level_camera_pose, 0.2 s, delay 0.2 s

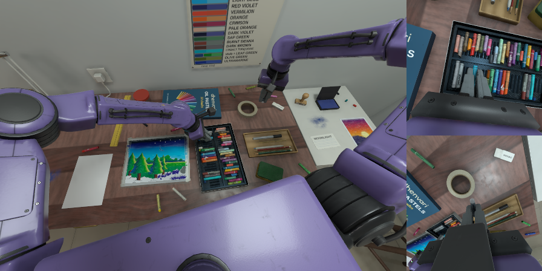R 257 493 456, 0 100 0, 97 0 -26, 9. L 17 588 319, 46 88 7, 15 0 -99, 9. Base. Head -17 61. Camera 634, 0 87 49, 100 0 0
R564623364500600500597500474009 L504647330546588507515500401009 B500500500 E500500

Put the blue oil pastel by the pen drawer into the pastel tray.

R564623364500600500597500474000 L504650330546588507515500401007
